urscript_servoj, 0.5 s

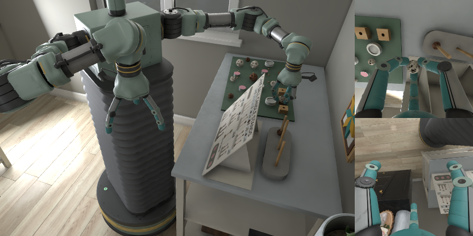R joints 105 37 -77 111 -120 133 119, 424 -157 371, 0 0 -100, 0 100 0, 142, tips 0 -82 147, 71 41 147, -71 41 147. L joints 86 73 -91 85 -123 102 -36, 455 533 164, 0 0 -100, 96 -28 0, 25, tips 0 18 146, 17 -10 146, -20 -11 146. Torso joints 396. Base. Camera 965 -391 857, -63 44 -65, 58 82 0
servoj([1.8294, 0.6435, -1.3469, 1.9407, -2.0908, 2.3284, 2.0778]) # right
rq_move(0) # right
set_thumb([0.000, -0.082, 0.147]) # right
set_index([0.071, 0.041, 0.147]) # right
set_middle([-0.071, 0.041, 0.147]) # right
servoj([1.4938, 1.2802, -1.5875, 1.4833, -2.1392, 1.7776, -0.6317]) # left
rq_move(211) # left
set_thumb([0.000, 0.018, 0.146]) # left
set_index([0.017, -0.010, 0.146]) # left
set_middle([-0.020, -0.011, 0.146]) # left
set_torso([0.396])
set_base([0.000, 0.000, 0.0000])

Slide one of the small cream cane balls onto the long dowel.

servoj([1.8294, 0.6434, -1.3454, 1.9432, -2.0906, 2.3286, 2.0802]) # right
servoj([1.6722, 1.0042, -1.6033, 1.3417, -2.1903, 1.9987, -0.7234]) # left
rq_move(237) # left
set_thumb([0.000, 0.007, 0.142]) # left
set_index([0.004, -0.003, 0.139]) # left
set_middle([-0.006, -0.004, 0.139]) # left
